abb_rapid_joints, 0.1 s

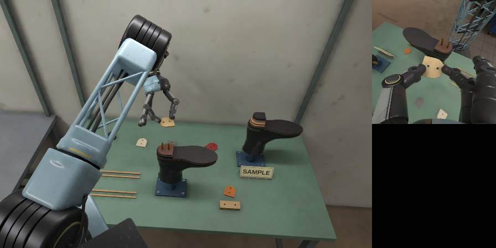R joints 58 67 28 68 138 -98 80, 474 -535 341, -71 15 -69, 21 98 0, 37, tips 0 -31 176, 30 98 175, 0 28 178, -30 102 174. Torso joints 781. Base. Camera -291 -71 1151, 58 -44 -69, -58 -82 4
MoveAbsJ [57.9,66.8,27.7,68.0,137.9,-98.4,79.8], vmax, fine, tool0;
g_MoveTo 36.6;
Set_thumb [0.0,-31.4,175.8];
Set_index [30.3,98.4,175.2];
Set_middle [0.0,28.5,178.3];
Set_ring [-30.3,102.2,173.8];
Set_torso [781.1];
Set_base [0.0,0.0,0.0];

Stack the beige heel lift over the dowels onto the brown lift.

MoveAbsJ [61.8,63.9,28.0,73.7,143.5,-96.6,86.2], vmax, fine, tool0;
g_MoveTo 21.9;
Set_thumb [0.0,-12.6,169.1];
Set_index [30.3,98.1,175.3];
Set_middle [0.0,-0.6,166.3];
Set_ring [-30.3,107.9,169.8];
Set_base [0.2,0.0,0.0];
